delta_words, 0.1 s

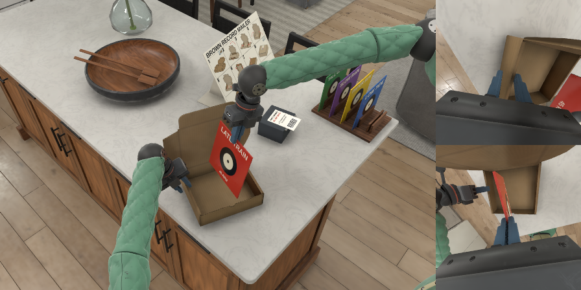R 54 849 822, -21 97 -11, 83 24 50, 3. L -116 1066 803, 39 91 16, 84 -42 35, 26. Base. Camera 2049, 0 73 68, 100 0 0

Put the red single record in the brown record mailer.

R left 49 down 6 near 17 tipnear 1 cw 7 close 3 L right 0 tipaway 0 close 1 B500500500
